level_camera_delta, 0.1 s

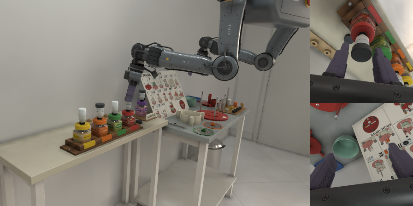R 285 169 1556, -14 96 24, -85 0 -52, 94. L -99 244 1046, -21 98 -2, 11 0 -99, 44. Base. Camera 1220, 2 24 97, 100 -7 0

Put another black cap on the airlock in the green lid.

R500500500 L501497500500500500505 B500500500
